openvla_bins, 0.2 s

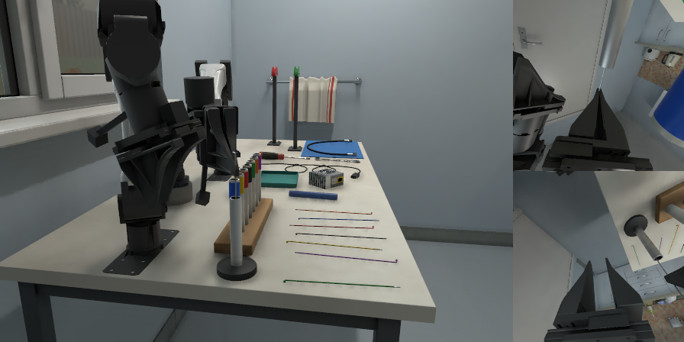R -142 38 556, 33 94 12, 43 -26 86, 24. L -36 0 636, 44 28 -86, 90 -11 42, 1. Camera 335, 0 -97 -24

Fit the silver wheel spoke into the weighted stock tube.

128 128 128 128 128 128 83 128 136 130 128 128 128 0
